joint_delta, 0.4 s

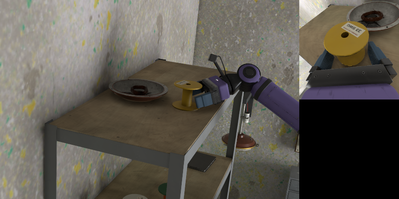R joints 38 -29 24 91 62 63 134, 584 108 434, 78 54 -33, 57 -82 0, 94. Camera 253 1443 881, 32 -89 -32, -93 -36 7

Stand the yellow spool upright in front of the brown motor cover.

R476479407470454627525500
